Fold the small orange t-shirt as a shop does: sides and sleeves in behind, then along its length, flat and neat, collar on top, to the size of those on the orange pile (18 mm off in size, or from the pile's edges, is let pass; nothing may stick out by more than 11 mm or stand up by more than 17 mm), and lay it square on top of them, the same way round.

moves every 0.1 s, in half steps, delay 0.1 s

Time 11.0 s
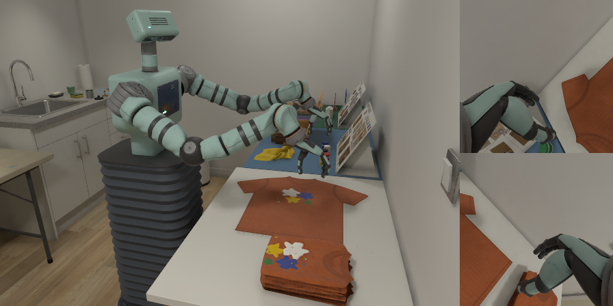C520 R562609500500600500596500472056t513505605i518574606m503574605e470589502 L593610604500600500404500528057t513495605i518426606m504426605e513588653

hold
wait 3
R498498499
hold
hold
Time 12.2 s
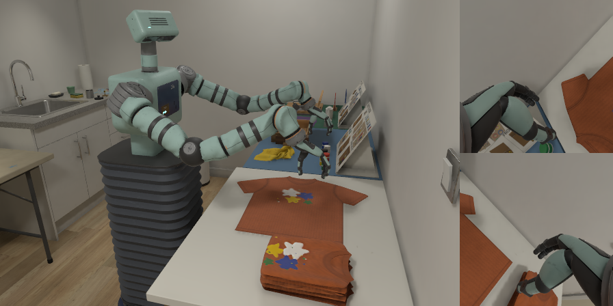C520 R562611500500600500596500472056t513505605i518574606m503574605e470591502 L593611604500600500404500529057t513495605i518426606m504426605e513589653

R498544499e507550503 L500544500e505552494
R498548499e505552503 L500548500e504554495
R497540501500500500500e508548502 L497542501e506550496
R497532501e509544500 L496532500500500500500e508546497
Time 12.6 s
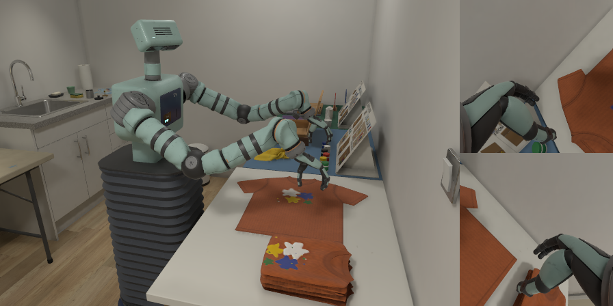C520 R562621500500600500596500472056t513505605i518574606m503574605e470603503 L593621604500600500404500528057t513495605i518426606m504426605e513601652

R497532501e510546498 L496532500e509546495
R497536501e510548498 L497536501e509548495
R497534501e512548499 L497534501e511548496
R497534501e512548499 L497534501e511548496
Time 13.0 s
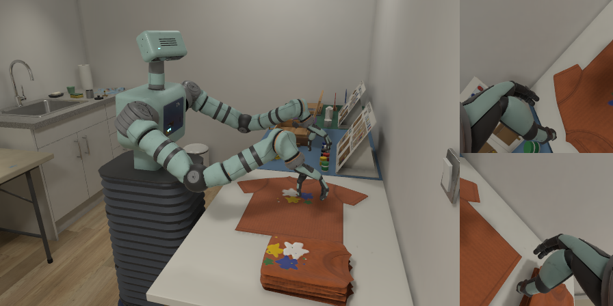C520 R562630500500600500596500472056t513505605i518574606m503574605e471614502 L593630604500600500404500528057t513495605i518426606m504426605e515613652

R497536501e511550501 L497536501499500502500e511550496
R497536501e512550499 L497536501e511550496
R497536501e512550499 L497534501e511550496
R497534501e513550500 L497532501e511550496
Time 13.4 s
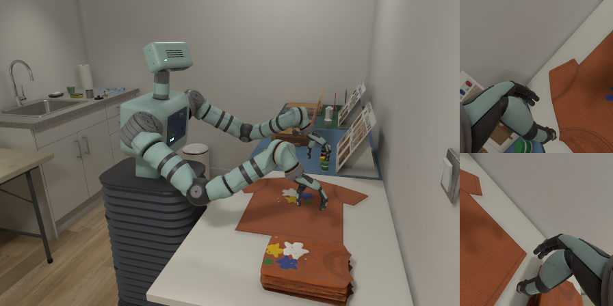C520 R562639500500600500596500472056t513505605i518574606m503574605e473626502 L593639604499600500404499528057t513495605i518426606m504426605e516624652

R497532501e513550500 L497532501e511550496
R497532501e513550500 L497534501e511552496
R496532503e513550500 L497532501501500498500e511552496
R496526503e515550501 L497528501e513550495
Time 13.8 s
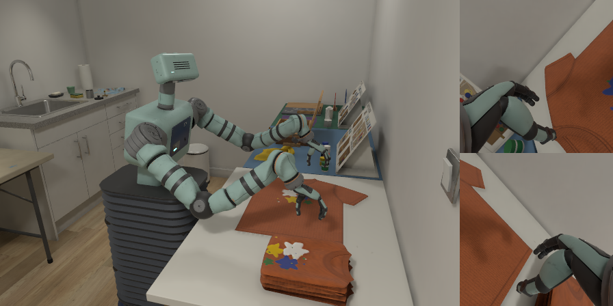C520 R562648500500600500596500472056t513505605i518574606m503574605e475638502 L593648604499600500404499528057t513495605i518426606m504426605e518636652

R497516501e520548500 L497516501e517546492
Re516532503 L496504500e512530493
R497496501
L496492500
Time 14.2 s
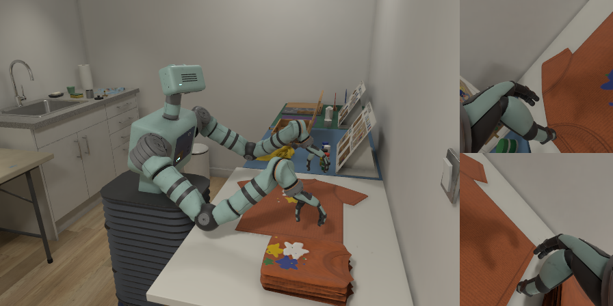C520 R562652500500600500596500472056t513505605i518574606m503574605e478648502 L593652604500600500404500528057t513495605i518426606m504426605e521647651

hold
hold
R498502499500500500500 L500502500500500500500
R503502499 L503504499
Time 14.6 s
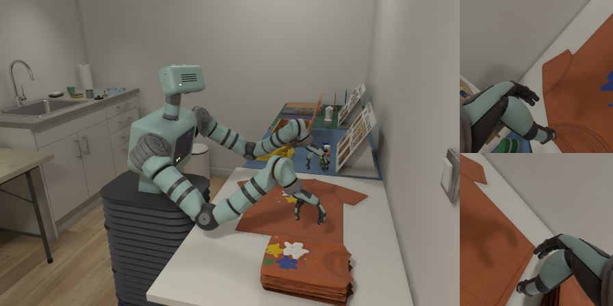C520 R562651500500600500596500472056t513505605i518574606m503574605e478648502 L592651604500600500404500528057t513495605i518426606m504426605e521646651

R508504497 L507506499
R511508494 L513506495
R514512493 L518510495
R516514494 L518516495
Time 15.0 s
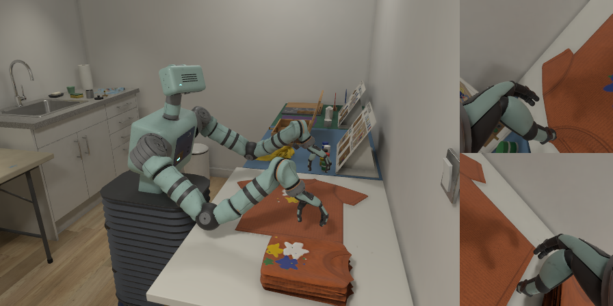C520 R564653499500600500596500471056t513505605i518574606m503574605e478647502 L595653604500600500404500528057t513495605i518426606m504426605e522645650

R518518495 L519518493498500499500
R515522496 L516520494
R511524496 L513522495
R508522497 L510524498
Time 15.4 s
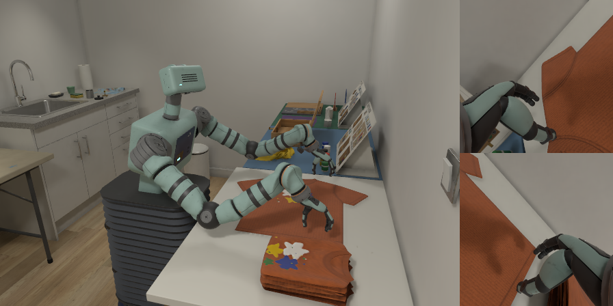C520 R568657498500600500596500472056t513505605i518574606m503574605e479646502 L599657602500600500404500528057t513495605i518426606m504426605e522644649

R504520500 L505522498
R502520501 L503522499
R502518501 L500520500
R500514500 L498514499
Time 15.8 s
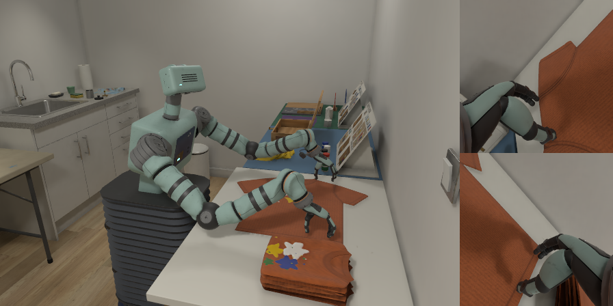C520 R570663497500600500596500472056t513505605i518574606m503574605e479647502 L601663602500600500404500528057t513495605i518426606m504426605e522645649

hold
hold
hold
R497498501 L497498501
R497500501 L497500501
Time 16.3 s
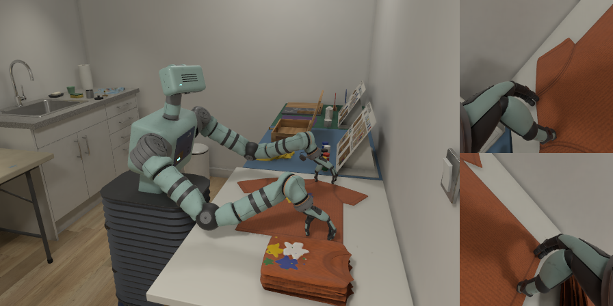C520 R570665497500600500596500472056t513505605i518574606m503574605e478647502 L601665602500600500404500528057t513495605i518426606m504426605e522645649

R497500501 L497504501
R497500501 L497504501
R497500501 L497504501
R497500501 L497504501
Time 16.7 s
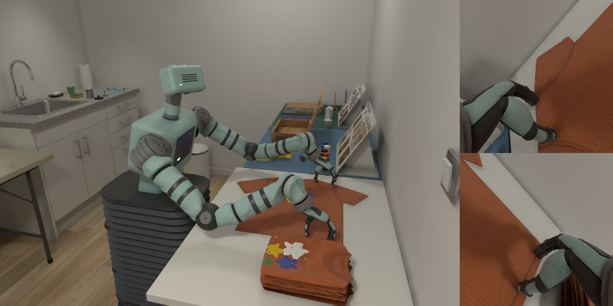C520 R570666497500600500596500472056t513505605i518574606m503574605e478648502 L601666602500600500404500528057t513495605i518426606m504426605e521646649

R497500501 L497504501
hold
R499502502 L497504501
R500504500
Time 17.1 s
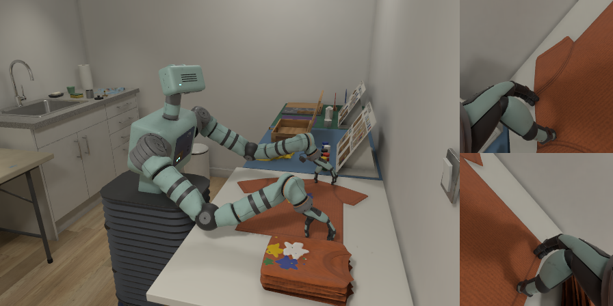C520 R570666497500600500596500472056t513505605i518574606m503574605e478648502 L601667602500600500404500528057t513495605i518426606m504426605e521646649

R500502500
R497502501
hold
R500502500
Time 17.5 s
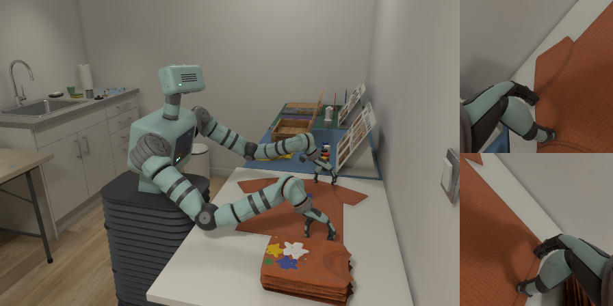C520 R570667497500600500596500472057t513505605i518574606m503574605e478648502 L601667602500600500404500529057t513495605i518426606m504426605e521646649

Ri500500499
Rt500499499 Lm500499500
Li500500499
R497502501t500505500i500495500m500495500 Lt500496500i500504500m500505500
Rt500506500i500493500 Li500505500
Lt500495500i500506500m500505500
R498504499t500506500i500494500m500495500 Li500505500m500505500
